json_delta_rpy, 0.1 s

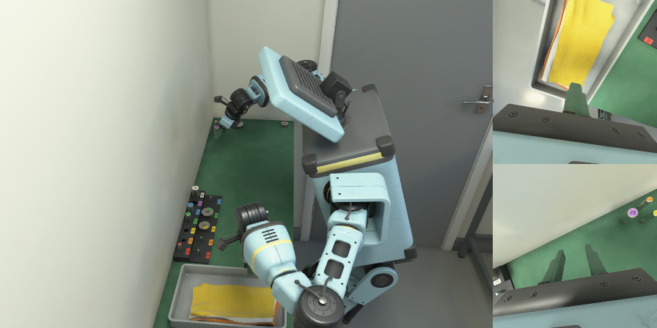R 498 -422 128, 49 -11 -87, -24 -97 -1, 39. L 304 309 152, 0 0 -100, 17 -99 0, 0. Base. Camera 244 1122 1148, 7 -79 -60, -100 -9 0

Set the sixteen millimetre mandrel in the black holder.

{"right": {"position": {"x": 0.8, "y": -20.4, "z": 0.9}, "rotation": {"roll": 0.0, "pitch": 0.0, "yaw": -0.8}, "grip": 0.33}}
